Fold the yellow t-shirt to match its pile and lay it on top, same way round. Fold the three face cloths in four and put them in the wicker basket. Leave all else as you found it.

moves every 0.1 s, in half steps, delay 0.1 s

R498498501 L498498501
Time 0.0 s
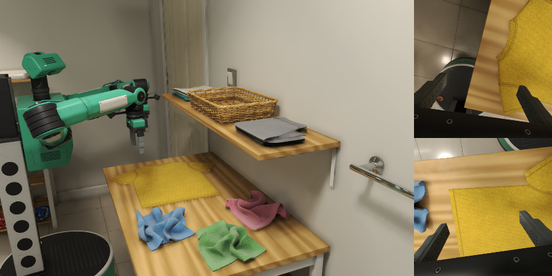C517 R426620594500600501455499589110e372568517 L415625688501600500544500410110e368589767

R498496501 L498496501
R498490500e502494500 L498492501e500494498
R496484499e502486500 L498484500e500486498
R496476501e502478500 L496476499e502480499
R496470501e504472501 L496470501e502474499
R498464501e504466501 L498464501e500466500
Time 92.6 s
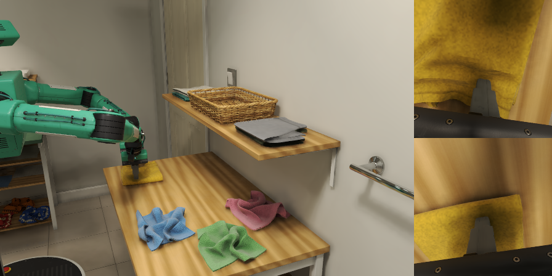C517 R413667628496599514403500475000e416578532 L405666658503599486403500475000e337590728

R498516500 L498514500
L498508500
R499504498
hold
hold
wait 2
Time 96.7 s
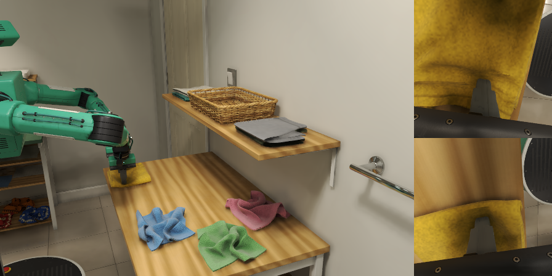C517 R400669623496599514405500468000e415580529 L390669652505599487405501468000e332593732

R476504490500498502500 L473502491500496500500
R478504490500496500500 L475502492
R480504491 L477500492502498500500
R481504493 L480500491501498502500
R483504494500498502500 L482502491500498502500e500498500
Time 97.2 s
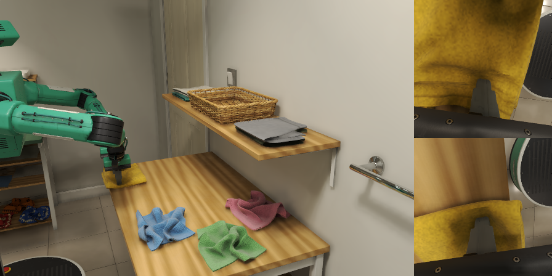C517 R395669620496599514406501465000e415580527 L384669650505599487406501465000e330593732

R483504494500496502500 L483502494
R485504492 L485500494500498500500
hold
R495504497
hold
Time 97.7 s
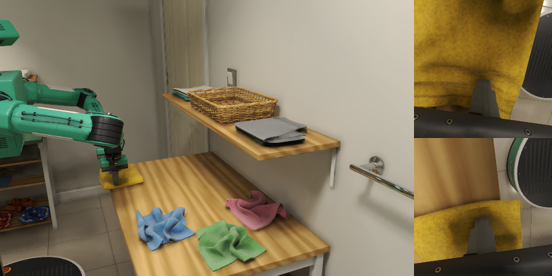C517 R392669619495599514407500463000e415580527 L381669649505599487407500463000e330593733

hold
R493472496501500494500 L494470499503500495500
R487446495503500486510 L491444496505500487510
R483448494507500479507 L485448492507500479507
R479470493510500476503e500484498 L479470493511500474503
R476482490511500472500 L475482492511500472500
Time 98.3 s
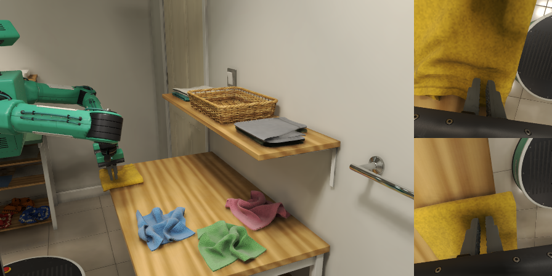C517 R390661618503599516407509464004e415576525 L379661648514599491407509463009e329590734

R472486489511500472511 L472486489511500474511
R466488487511500474500 L467488485511500474500
R464490487509498473510 L467490485513500472510e508512492
R466492487509498471500 L467490485513500472500
R468492488511500472509 L470492486511500474509
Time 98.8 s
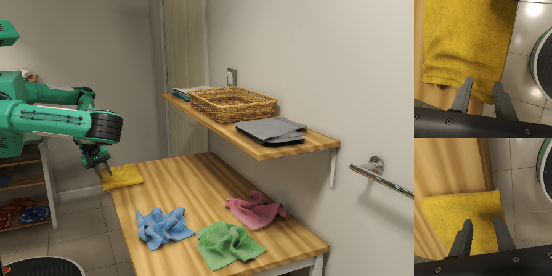C517 R382658616528593526413536466033e415578527 L371657645538592500413536466033e329592734

R472494489511500472500 L472494489511500474500
R476498490511500472507e498530533 L475498492511500474507
R480504491511500474500 L479504493511500472500
R481510493509500473507 L484510492511500472507
R481516493509500471500 L484516492513500472500
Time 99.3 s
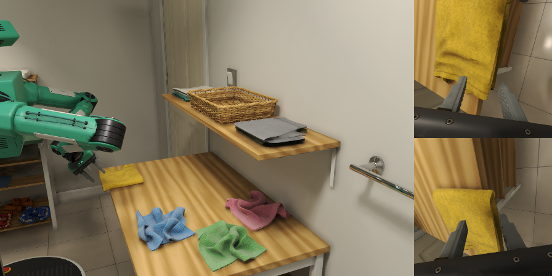C517 R376657613550579535425560471049e415586534 L365656643560579509426560470049e331599729

R483522494511500472507 L483520494513500474507e511538472
R485528494511500472500e481568520 L483528494511500474500e507538471
R485534494511500472507e472580505 L485532494511500472507e503544470
R485538492511500472500e468584496 L487536495511500472500e488556474
R487536495511498474500e467576492 L489536495511500474500e474560481
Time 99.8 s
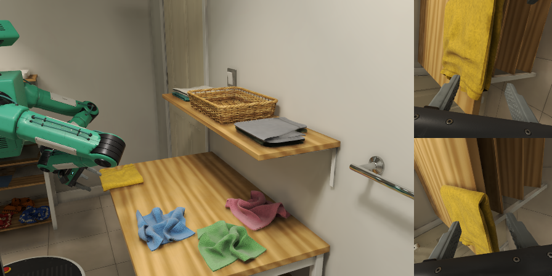C517 R372663611568560542443579478070e410604541 L361663641578560516443579478070e333611721

R490522498506498483500e479544493 L492522498506500483500e478540490
R496508499501500494500 L496506499
hold
hold
R508498502e501498488 L510500502e494498509
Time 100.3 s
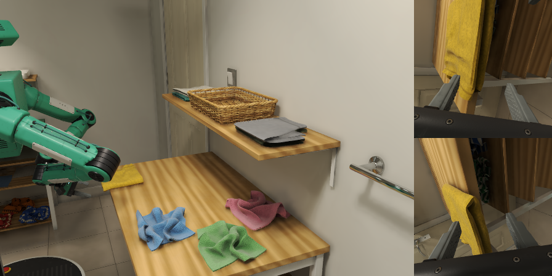C517 R370669611575549544453587482070e405614540 L360668641585549519454587481070e329619719

R519500507e502498476 L519500507e484498515
R528502511e499500465 L528502513e476498521
R533502515e496502460 L533502515e483492520
R535502515e494506457 L535502515e496484516
R533502515e494508459 L535500515
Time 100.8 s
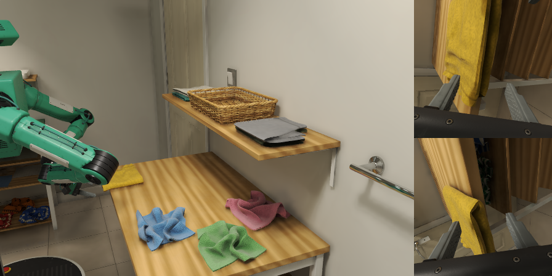C517 R376669613575550544453587482070e405615534 L365668643585550519454587481070e326619722

R530500512e494506468 L530502514
R524500510e496502476 L524500510
R511500505 L513498505
hold
R498498500
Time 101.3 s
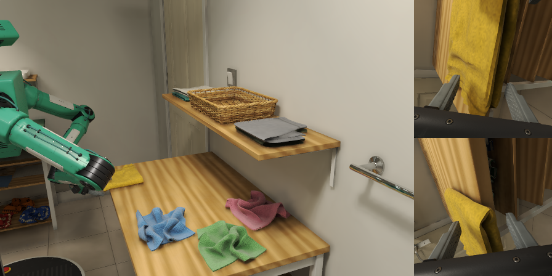C517 R383670616575550544453587482070e403616527 L373669646585549519454587481070e326615724

R498498500500500500482 L498500500500500500482
hold
hold
hold
R498498500500500500484 L498498500500500500484
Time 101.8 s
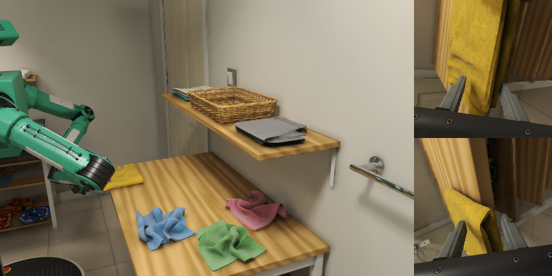C517 R383670616575550544453586482052e403616526 L373669646585549519454587481052e326615724

hold
hold
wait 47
R498498500500500500490 L498498500500500500486
R498498500500500500490
R498498500500500500494
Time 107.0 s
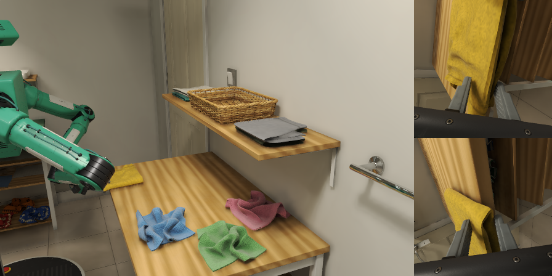C517 R383670616575550544453586482027e403616526 L373669646585550519453587481035e326615724

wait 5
R500500500
hold
hold
R498498500
hold
hold
hold
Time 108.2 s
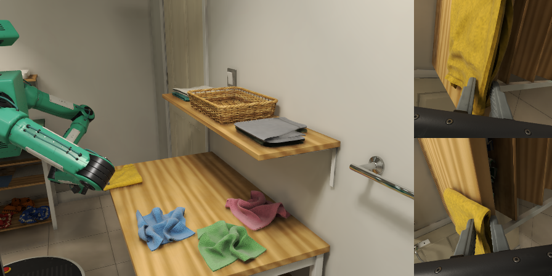C517 R383670616575550544453586482022e403616527 L373669646585550519453587481022e326615725

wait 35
R498498500500500500490 L498500500500500500490
L498500500500500500490
R498500500500500500497 L498498500500500500495
hold
R500500500500500500494 L498498500502500500494
R500498500500500500494 L498500500502500500494
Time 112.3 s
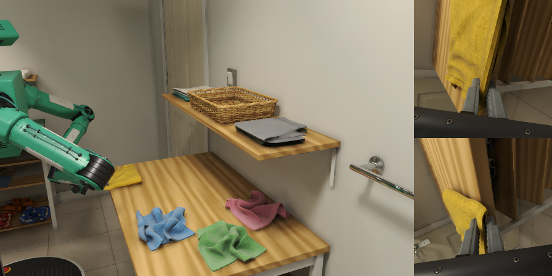C517 R383670616575550544453586482012e403616527 L373669646585550518453586481011e326615725

R499502498500500500500 L498500500500500500500
R499502498
hold
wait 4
R498498500500500502500 L498498500500500502500
R496484499495500511500 L496482499496500509500
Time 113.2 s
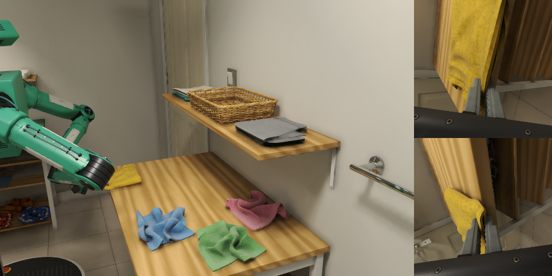C517 R383669616575549545454587482008e403616526 L373669646585549519454587482008e326615724

R495468497491500520500 L495466497493500519500
R495458497490500522500 L495456497490500524500
R495456497492500523500 L495456497490500524500
R494458499492502525500e518460494 L494458499490500522500
R496460499490502524500 L494462499490500522500
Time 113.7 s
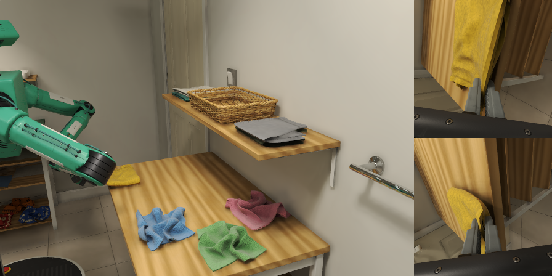C517 R382662616566563541441577477008e406610524 L372661646576563515440577477008e327609728

R496464499490500524500 L496464499490500522500
R496466499490500522500 L499466498490500524500e507458514
R498466500492500523500 L499466498492500525500
R498468500492500523500 L498466500492500523500
R498470500490500524500 L498468500490500522500
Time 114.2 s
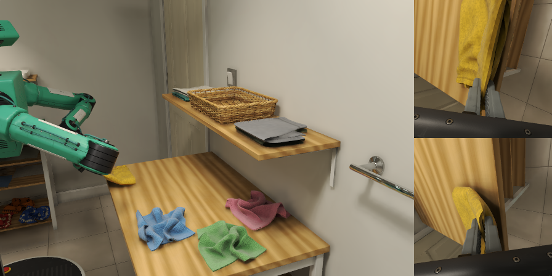C517 R382652616550579535426560471007e410600522 L371652646560579509425560471008e328599732

R498468500490500524500 L498468500490500524500
R496468499490500524500 L498470500490500524500
R494468499492500523500 L495470497490500522500
R494466499492502523500 L493466496490500522500
R493464496490502524500 L493462496490500524500
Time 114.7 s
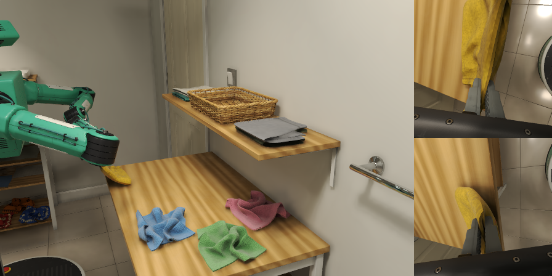C517 R381644615531591528415540466007e412592520 L371644645542591502415540467007e328591735

R491462496490500524500 L493460496490500524500
R489460495490500524500 L489460495490500524500
R486462497492500523500 L487464495490500522500
R486468497492500523500 L487468495492500523500
R485480494490500522500e502488499 L485480494492498523500
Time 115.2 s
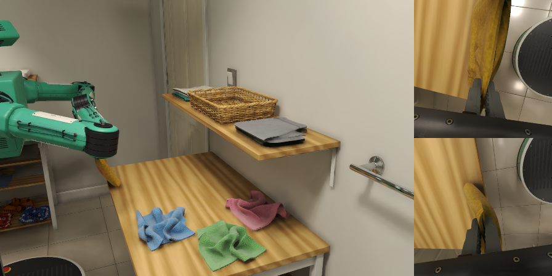C517 R379635615511597519408517464007e413585520 L369634644521597493408517464007e328584736

R484496492491500520500e500496500 L483494494491500520500
R481526493494500515500e497516497 L481526493494500515500
R483554494496500509500e495530495 L483554494496500509500
R495566497e493536494 L492566498
R504562501500500502500 L503562503500500502500
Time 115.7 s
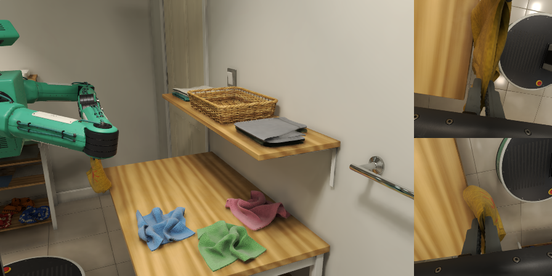C517 R375638613495599513407500463007e413587519 L365637643506599487407501463007e328587736

R504538501 L505538503
hold
R498498500
hold
hold
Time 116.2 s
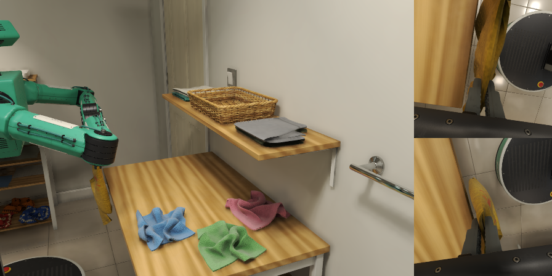C517 R376647613494599513407500463007e411591519 L366646643505599487407500463007e326591736

hold
hold
hold
hold
hold
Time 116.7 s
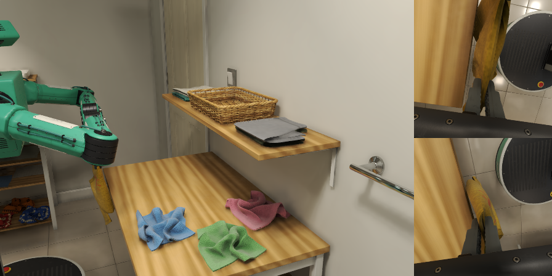C517 R376646613495599513407500463007e411591519 L366646643505599487407500463007e326591736

hold
hold
hold
hold
hold
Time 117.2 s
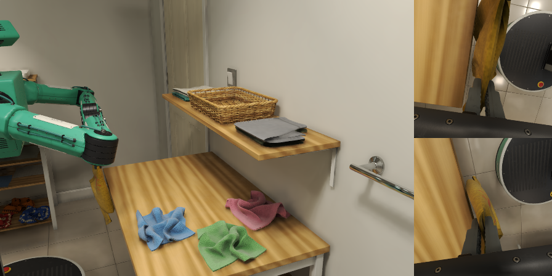C517 R376646613495599513407500463007e411591519 L366646643505599487407500463007e326591736

R523498508496500509500 L523498508496500509500
R545500517493500519500 L545500517491500518500e509490496
R556500522492500525500 L554500522490500524500
R550502521490500524500 L550502521490500524500
R545502517490500522500 L545504517490500522500
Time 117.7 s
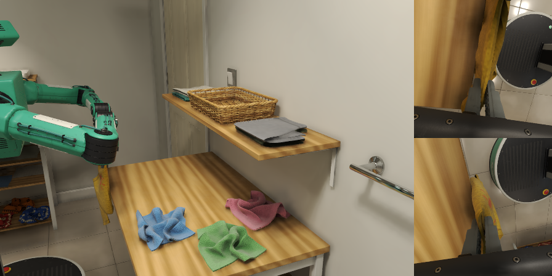C517 R384647616483598509408487463007e412591520 L373646646494598482408487464007e328590735

R541506516492500523500 L541508516490500522500
R540512514492500523500 L539512516492500523500
R538518514490502522500 L537516515492500523500
R535520515490502522500 L533520515490500524500
R533522515490500522500 L532522514490500524500
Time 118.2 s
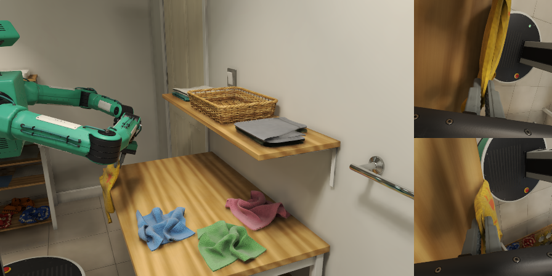C517 R396650621462593500413464466007e412594527 L385649651473593475413465466007e333593730

R532526512490500522500 L532528514490498522500
R530530512490500522500 L530532512492498523500
R528536511490500522500e495520554 L528536511492500523500
R529540509490500522500e492520558 L526540511492500523500
R527546509492500523500e489526561 L524548510490500522500
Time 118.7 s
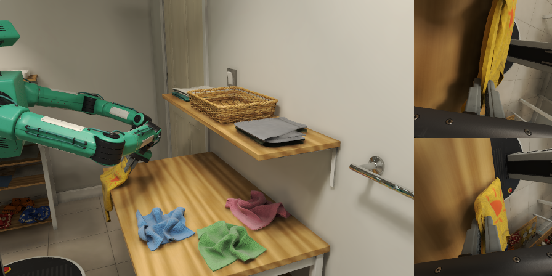C517 R404658625443582492423444470007e412599539 L394657654453582467423443469007e340599721

R523548508493500519500 L522548510491500518500
R513530505495500511500 L513530505495500511500
hold
hold
R497498497
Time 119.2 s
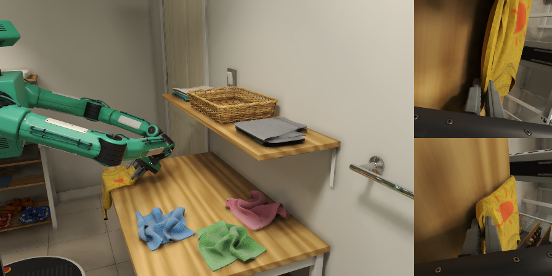C517 R409667627432572488432431473007e409604550 L399666656442572462432431473007e346605711

hold
hold
hold
hold
hold
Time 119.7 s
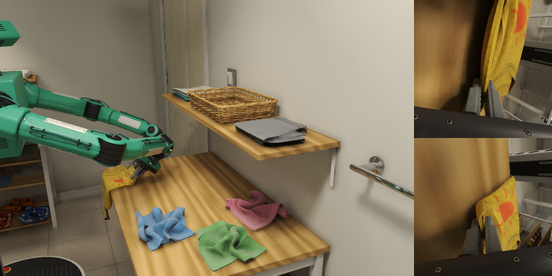C517 R409667626432572488432432473007e409604549 L399666656442572462432432473007e346604711

hold
hold
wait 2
R502480500 L501482502
R506464501 L505466503
R509468504 L509468504
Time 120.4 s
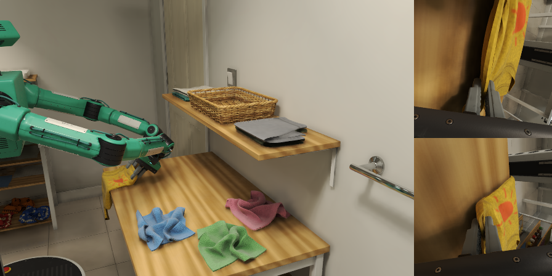C517 R409666627432572488432432473007e410603549 L399665656442572462432432473007e346604711

R513484505500500502500 L511482505500500502500
R519500507499500504500 L517500506499500504500
R521512507497500503500 L521512507499500504500
R515522506497500503500 L515522508499502504500e521502464
R509524504 L507524504499500504500
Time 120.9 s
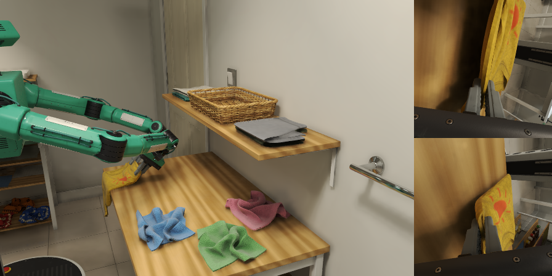C517 R414663628431571488433430474007e409602554 L404662658441571462433430473007e349603708

R502516500500500502500 L501516502500500502500
L498506500
hold
R498498500 L498498500
hold
